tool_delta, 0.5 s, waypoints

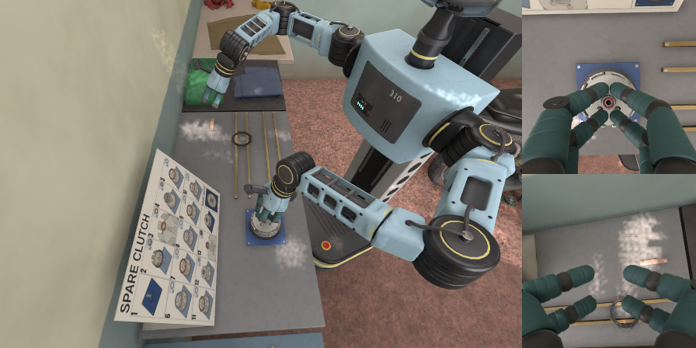R -165 555 690, -46 88 -9, 5 13 99, 25, tips 19 -21 109, 19 21 109, -19 21 109, -19 -21 109. L 32 646 323, -28 96 -1, -3 0 100, 0, tips 18 8 131, 19 -8 130, -19 -8 131, -19 9 131. Base. Camera 1450, 3 81 58, 100 -4 0

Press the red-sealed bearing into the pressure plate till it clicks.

R500500500500500500501t500499500i500500500m500500500r500500500 L494500478500508500546t500523495i500476500m500477499r500522499 B500500500
